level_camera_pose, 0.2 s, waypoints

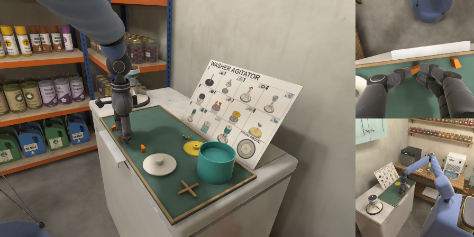R -177 417 658, 0 100 0, -38 0 92, 16, tips 0 -20 176, 15 20 178, -15 16 177. Base. Camera 453, 2 46 89, 100 -4 0
R456604414500600500462500592016t500500500i500500500m500500500 B500500500

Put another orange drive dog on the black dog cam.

R455598416500600500461500592000t500504499i500494498m500498500
